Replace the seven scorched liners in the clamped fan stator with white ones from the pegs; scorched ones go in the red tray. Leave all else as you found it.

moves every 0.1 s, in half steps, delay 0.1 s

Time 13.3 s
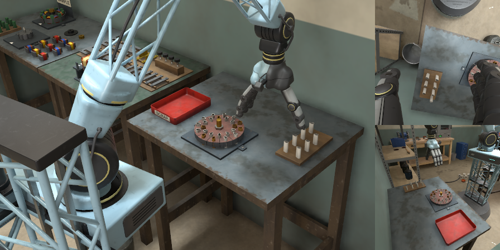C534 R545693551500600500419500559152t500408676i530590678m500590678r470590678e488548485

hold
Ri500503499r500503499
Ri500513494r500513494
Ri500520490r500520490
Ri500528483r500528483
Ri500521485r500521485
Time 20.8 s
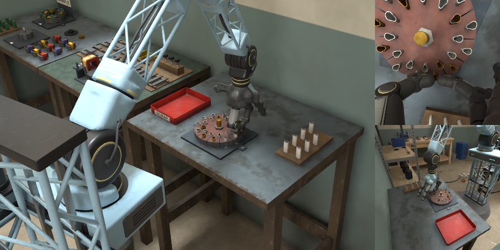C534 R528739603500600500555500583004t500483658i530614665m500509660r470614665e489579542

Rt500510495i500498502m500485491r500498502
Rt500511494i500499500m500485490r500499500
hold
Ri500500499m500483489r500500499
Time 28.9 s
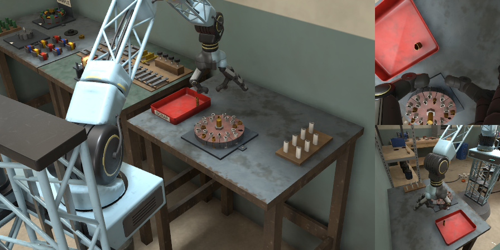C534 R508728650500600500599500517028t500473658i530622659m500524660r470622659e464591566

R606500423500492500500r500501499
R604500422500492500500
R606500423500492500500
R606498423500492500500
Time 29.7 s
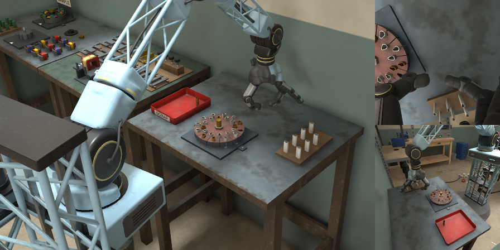C534 R553728616500600500595500530027t500473658i530623658m500524660r470624657e491587549

R601500426500492500500
R593502432501492498500
R572512446501494498500
R551522463
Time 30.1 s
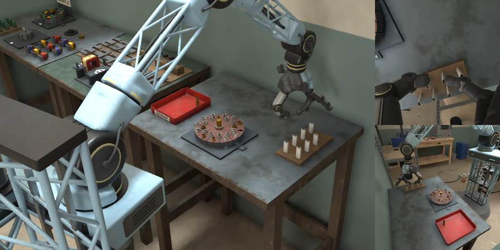C534 R575728600500600500593500536027t500473658i530625657m500524660r470624657e504589540

R526522483498498499500
R508514494
hold
hold
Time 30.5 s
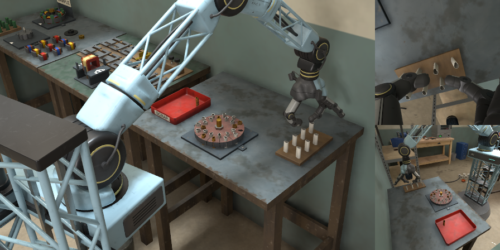C534 R582732595500600500593500538027t500473658i530625657m500524660r470624657e508593538

R500500500
hold
R500502500t500502500m500498500
R500510500t500505500m500495500
R500518500m500495500
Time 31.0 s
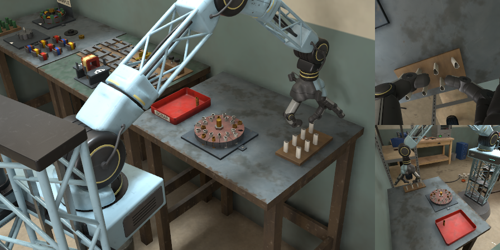C534 R582732595500600500593500537026t500474658i530625657m500523660r470624657e508593538

R500524500t500504500m500495500
R502524501t500504500m500495500
R502518501m500495500
R500512500t500504500m500495500
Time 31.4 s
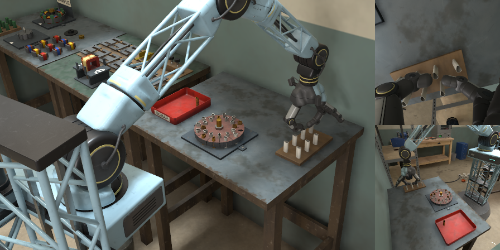C534 R582737595500600500593500537015t500479659i530625657m500517660r470624657e510596539

Rt500504499m500495500
Rt500504499m500495500
R500500500t500504499m500495500
Rt500504500m500495500
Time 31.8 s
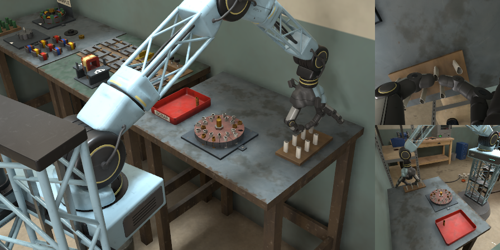C534 R582738595500600500593500537005t500483658i530625657m500511660r470624657e510597539

Rt500500499m500499499
Rt500503498i500497503m500494496r500497503
R500496500t500506496i500493506m500489493r500495505
R500486500t500508495i500493506m500487492r500493506
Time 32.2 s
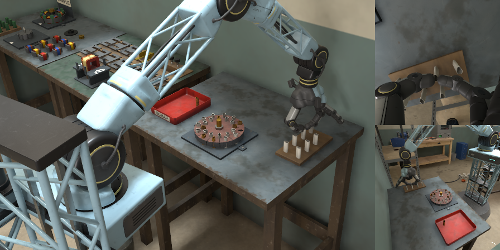C534 R582738595500600500593500537004t500483658i530624658m500510660r470623658e510597539

R500472500i500492506r500492506e500482485
R498460499t500509495i500492506m500486492r500492506e496476484
R489450501500496500500i500492506r500492506e483466489
R474446505498492499500i500492505r500492505
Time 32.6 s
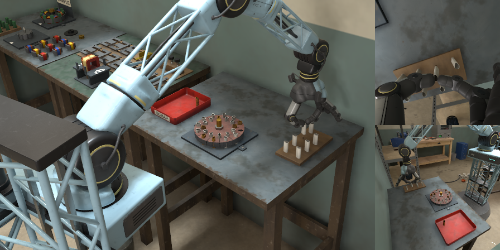C534 R582732595500600500593500538004t500483658i530614666m500510660r470614665e509594537

R445460509495484496500i500492505r500492505
R419480513493474496500i500492505r500492505
R392494520489466495500i500492505r500492505
R379498522488462492500i500493504r500492504
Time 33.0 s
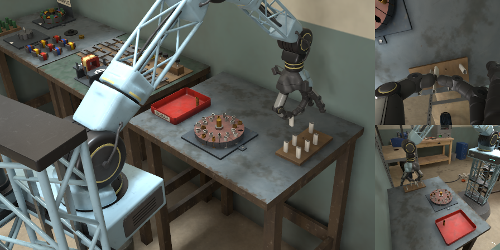C534 R568725597503600497586499551003t500483658i530604672m500510660r470604672e501584538

R375500521490462491500
R377498520490462491500
R384500518490464491500i500498500r500496501
R395502517492468491500
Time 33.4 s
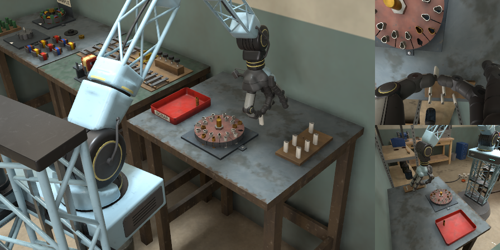C534 R542725602512599491568498574003t500483658i530599675m500510660r470597675e483575543

R423506513495478494500i500498501r500498501
R454510507497486497500i500497501
R480520503
R493526502
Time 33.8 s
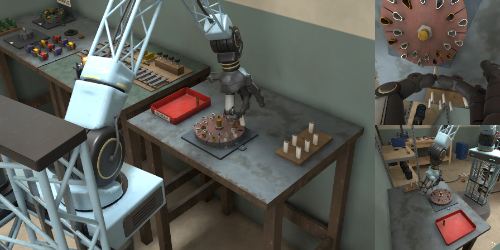C534 R528726604518598490556498583003t500483658i530595676m500510660r470595676e471572547

R500522500500500500500
R502514501
R500506500
hold
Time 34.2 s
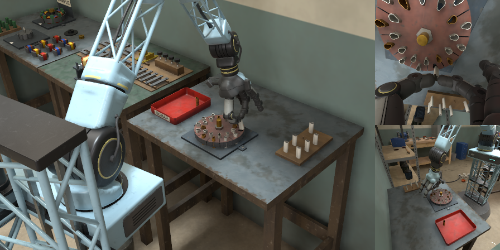C534 R527730604518598490555498583003t500483658i530594676m500510660r470595676e471574549

hold
R499502496501498498500
R498504493501498496500
R497504495
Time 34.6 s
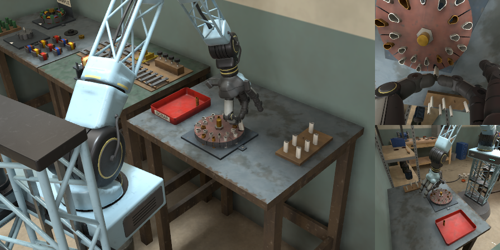C534 R527731604519598491555498584003t500483658i530594676m500510660r470595676e471574549

R499504498
R498504501
R495502503
R493500502499498502500
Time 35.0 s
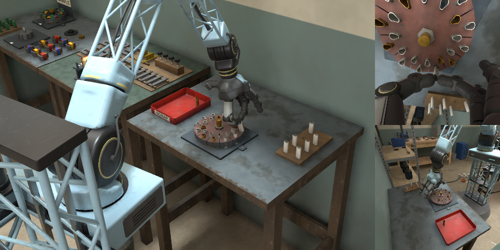C534 R527732604519598491555497584003t500483658i530594676m500510660r470595676e470574550

R495500503501498504500
R501500498504500507500
R506500495505502512500
R507500498504500514500
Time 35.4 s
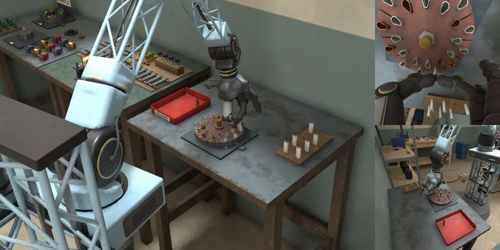C534 R526732604516598492554498584003t500483659i530594676m500510660r470595676e472574549

R508502500504500514500
R507502498504500514500
R506502495504500514500
R507504496504500514500
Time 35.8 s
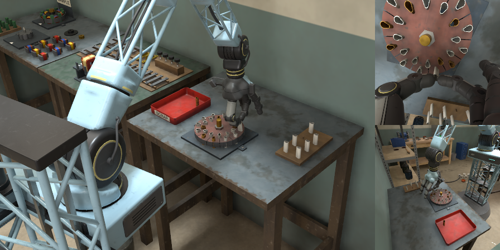C534 R527732603506600495554501584003t500483659i530594676m500510660r470595676e481575544

R507506498503500509500
hold
R500504500501500502500
hold
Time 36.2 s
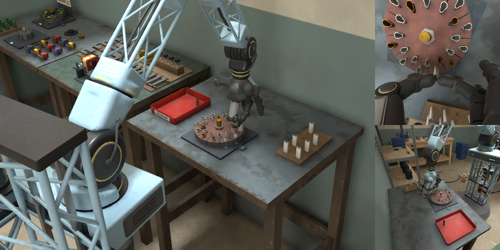C534 R528732603500600497554502584004t500483658i530594676m500510660r470595676e487576541

hold
Rt500507496m500490495
R500500500t500502499m500496499
R500492500t500499500m500501500
R498484499500496500500
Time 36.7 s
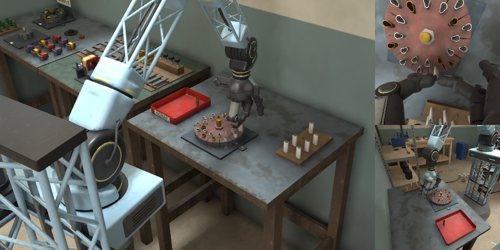C534 R528732603500600498554502584004t500483658i530594676m500510661r470595676e488576540

R498484499500482500500t500498500
R500492500502468499500t500497500i500513494m500506500r500512494
R502498501504466499500t500497500i500520489m500507500r500517491
R499498502504470501500t500499500i500520488r500517490
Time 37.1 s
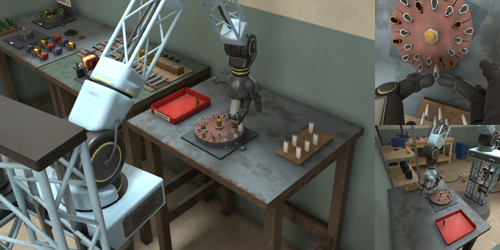C534 R528730603500600498543501590007t500481658i530597675m500512660r470597675e488574538

R500500500502484501500i500516489r500516489
R500500500500494500500i500512491m500501500r500514490
R500500500i500508494r500510492
Ri500504496r500506495
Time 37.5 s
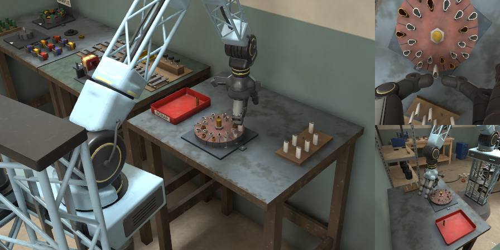C534 R528730603500600500530500595014t500480658i530620661m500517660r470619662e490574536

Rt500503500i500502498m500498500
R500502500t500506500m500495500
R500504500m500495500
R500504500t500505500m500494500
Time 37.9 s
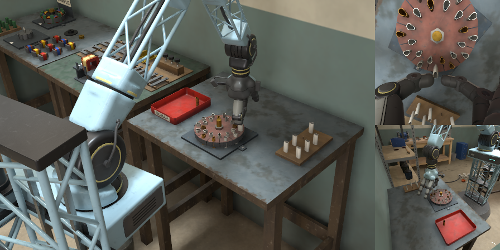C534 R528730604500600500530500595010t500482658i530624657m500516660r470625657e490574536

R500506500t500504499m500494499
R500510500t500504499m500494499
R498514499t500504500m500496500
R499518498t500500499m500498499
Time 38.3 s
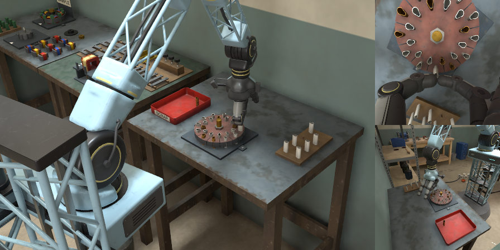C534 R528732604500600500530500595000t500488658i530624657m500509660r470625657e491575537

R497524497t500501499i500497503m500496498r500498502
R497532497t500503498i500493506m500493496r500493506
R498536499m500493497r500492507
R498538499i500492506r500492507
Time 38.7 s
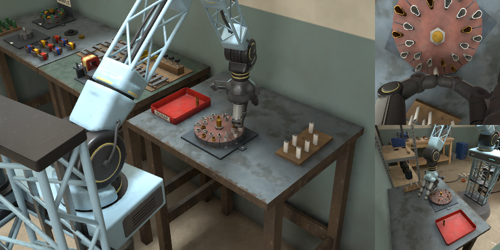C534 R528734603500600500530500595000t500489655i530622660m500508658r470623659e491576538

R498540499i500492506r500492506
R496540499i500492506r500492506
R496540499i500492505r500493505
R496536499i500492505r500494504
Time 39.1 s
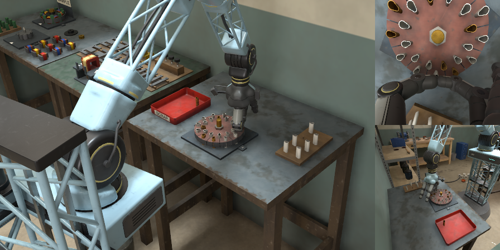C534 R528739603500600500530500595000t500489654i530612667m500507657r470613667e492579540

R496534499i500492505r500498502
R496534499i500492505r500498501
R496534499499500502500i500494503
Ri500497501r500499500
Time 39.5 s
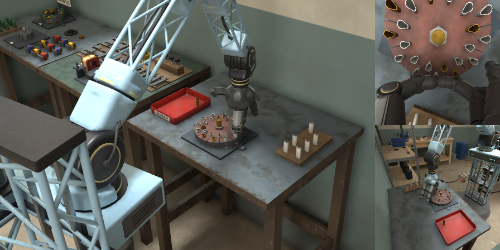C534 R527739603501600500530500595000t500489653i530602673m500508655r470608670e492579541

Ri500498500r500504498
R498532499i500499500m500494501
R498524499t500499504i500506497m500498502
R496512499t500494505i500516491m500506504r500508494
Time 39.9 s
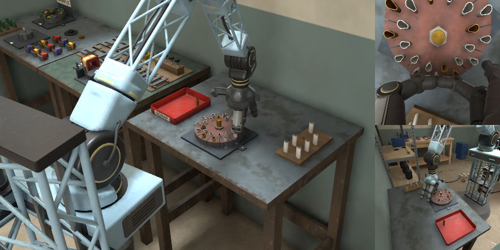C534 R527739603500600500530500595000t500489653i530598675m500508655r470606672e493580540

R496490499t500490505i500516490m500512504r500515488
R496464501500500500500t500489505i500516489m500512504r500514489
R491448510499500496500t500491503i500514489r500512490
R479448521497500489500t500496501e455468505
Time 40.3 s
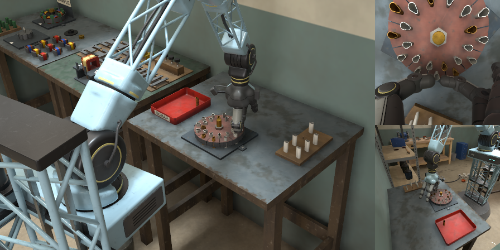C534 R527736603500600500530500595011t500482657i530615665m500516659r470618662e491577539

R457468546494500479500e436484533
R441488566490500470500e421502556
R432500574487500465500e417518567
R435504571489500466500e424528567
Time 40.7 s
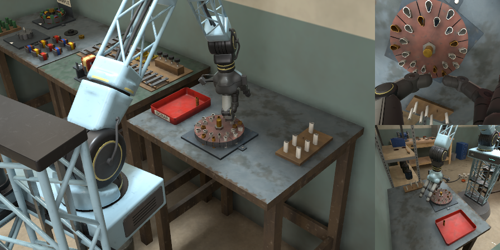C534 R519729612514599496530500595018t500478658i530624657m500519660r470624657e479573544

R454518551493500475500e432532561
R472532531496500484500e449534552
R488540513
R497538503
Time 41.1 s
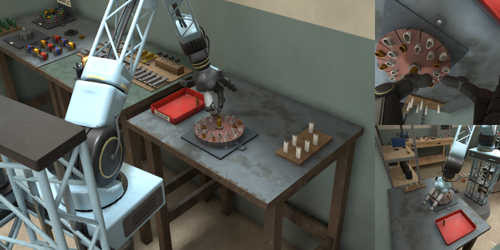C534 R510732623531594490531500595018t500478658i530625657m500520660r470625657e466580557

R501528498
R500518500
hold
R500504500
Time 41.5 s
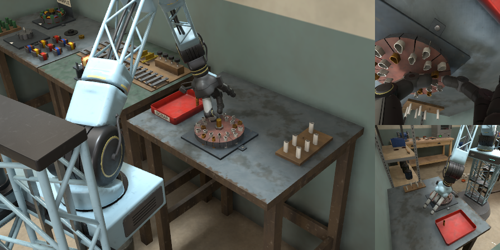C534 R509738624532594490530500595018t500478658i530625657m500520660r470625657e465583560

hold
hold
R499506498498500499500t500504500m500497500
R499510498499498498500t500506500m500495500
R498508499t500505501
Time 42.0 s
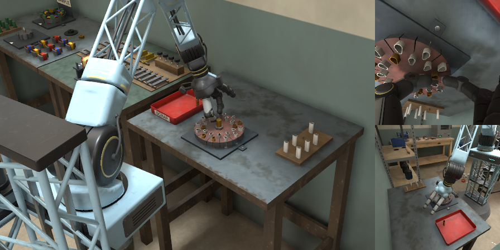C534 R509738623532594489530500595017t500479657i530625657m500519660r470625657e465584560

R500506500m500495500
Rm500495500
Rt500501502m500495500
Rt500502501m500499500
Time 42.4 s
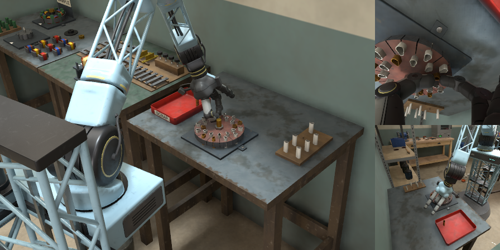C534 R509739623533594490529500596006t500484656i530625657m500513660r470625657e464584561

Rm500501500
Rt500503501
hold
hold
R500500500t500502502m500499500
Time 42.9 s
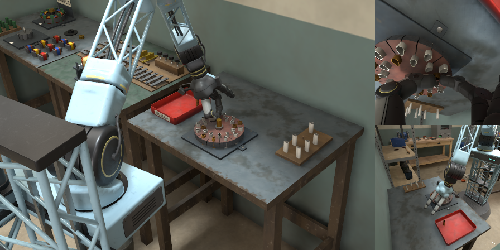C534 R509739623533594490529500596004t500486656i530625657m500514660r470625657e464584561

Rt500502502
R502502501t500503501
Rt500503501
R500500500t500503501
Rt500498501m500499499
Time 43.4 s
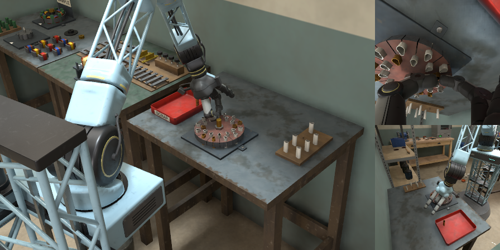C534 R509738623533594490529500596001t500489657i530625657m500513661r470625657e463583561

Rt500499500i500497503m500496498r500497503
Rt500499500i500494505r500494505
Ri500493506m500496499r500493506
Rr500492506
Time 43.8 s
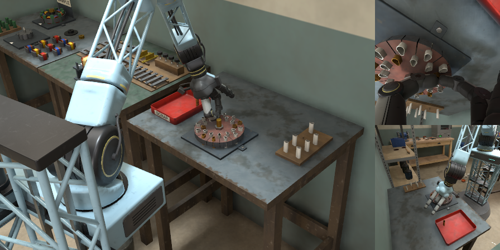C534 R508738623533594490529500596000t500489657i530622659m500512660r470622659e463583560

R500500500i500495504r500493505
Ri500496503r500494505
Rr500496503
Rt500501500i500497502r500497502
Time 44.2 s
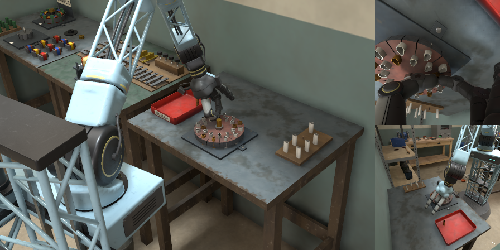C534 R508738623533594490529500596000t500489657i530616664m500511660r470614666e463583560

Rm500498499
Rt500497500i500502498m500502499r500504497
Rt500492500i500508494m500507500r500510493
Rt500490501i500511491m500509501r500513490
Rt500492501m500508501
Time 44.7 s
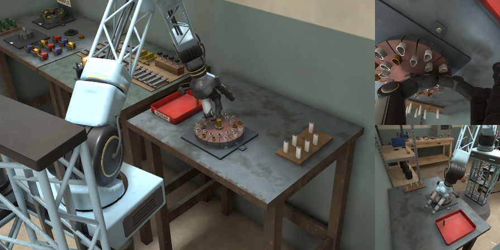C534 R508738623533594490529500596002t500486657i530616664m500512659r470615665e463583560

hold
hold
hold
hold
R502504499
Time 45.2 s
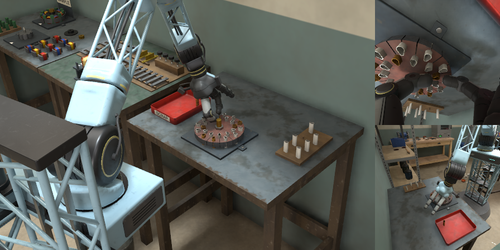C534 R508738623533594490529500596018t500479658i530624657m500520660r470624657e463583560

R504506499
hold
hold
R500498500
hold
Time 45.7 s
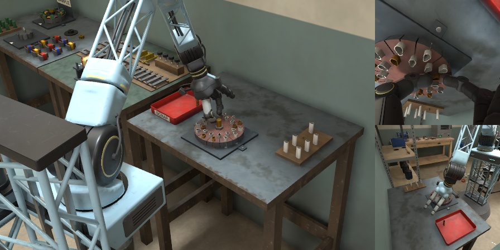C534 R509739623533594490529500596018t500479658i530624657m500520660r470624657e464584561

hold
Rt500501500
R501500498499500502500t500505500m500496500
R501502498t500506500m500495500
Rt500500499m500495500
R499502502502500501500t500499499m500495500
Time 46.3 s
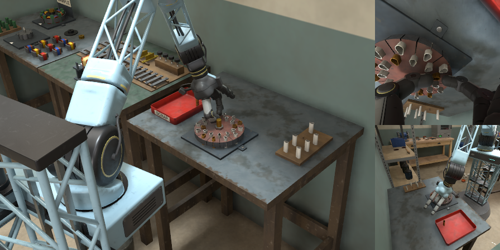C534 R509739623533594489530501596013t500481659i530624657m500517660r470624657e464584561

Rm500495500
Rm500495500
Rt500501500m500499500
R501500498t500510495i500497503m500487491r500497503
Rt500518489i500493506m500474481r500493506
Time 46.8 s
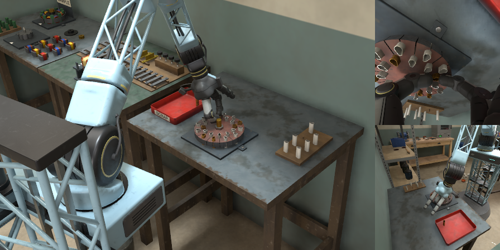C534 R509739623532594490530500596010t500479658i530624657m500512661r470624657e465584560

Rt500524484i500493506m500466471r500493506
Ri500492506r500492506
Rt500525484i500492506m500464471r500492506
Ri500492506r500492506
